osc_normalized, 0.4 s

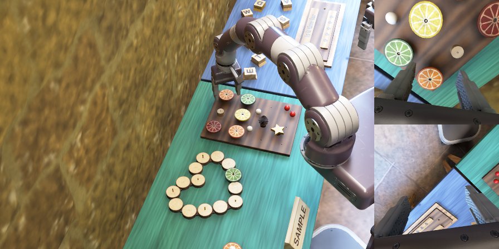R 313 -271 278, 0 0 -100, 0 100 0, 94. L 564 132 78, -2 0 -100, 33 94 0, 70. Base. Camera -465 890 1376, 57 -33 -75, -56 -83 -7

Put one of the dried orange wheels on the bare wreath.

[0.000, 0.000, 0.000, 0.000, 0.000, 0.000, -1.00, 0.164, -0.114, -0.107, 0.003, -0.001, 0.001, -0.48, 0.000, 0.000, 0.000]
